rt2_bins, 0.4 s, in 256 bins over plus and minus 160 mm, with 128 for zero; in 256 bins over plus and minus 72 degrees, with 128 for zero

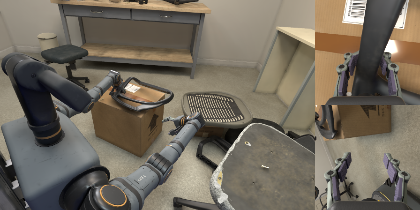R 627 112 452, -4 74 -67, 9 -66 -74, 70. L 655 643 426, 41 37 -83, 48 -87 -15, 33. Camera 13 -425 1166, 57 59 -57, 74 -67 5

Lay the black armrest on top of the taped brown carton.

0 128 128 128 128 128 128 86 120 130 128 119 126 141 201
